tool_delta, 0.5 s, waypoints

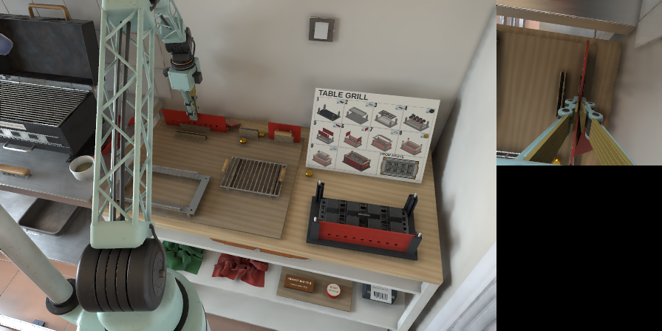R -279 966 1227, 0 100 2, 26 -2 96, 4. Base. Camera 1054, -4 72 69, 100 5 0

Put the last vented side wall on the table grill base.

R493495446502500501496 B500500500
